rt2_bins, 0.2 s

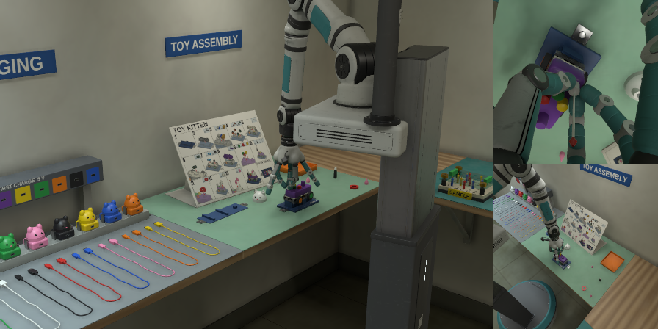R 377 -238 82, 0 0 -100, 79 -61 0, 11, tips 0 -13 145, 92 -30 144, 8 10 145, -8 13 145, -99 -32 141. Base. Camera -467 1634 811, 45 -84 -30, -88 -48 0

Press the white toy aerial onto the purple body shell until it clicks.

0 128 128 142 128 128 128 237 128 128 128 128 128 128 128 128 128 127 129 128 128 128 128 128 128 128
